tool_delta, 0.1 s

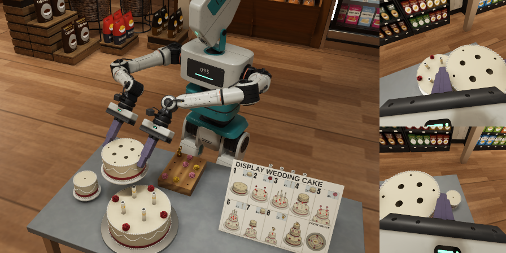R -304 915 1119, -41 73 -55, -80 0 60, 0. L -152 914 1007, -40 72 -56, -82 -1 57, 0. Base. Camera 1979, 2 59 81, 100 -4 0

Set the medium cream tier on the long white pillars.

R524456502503501499500 L526475504497501500500 B500500500
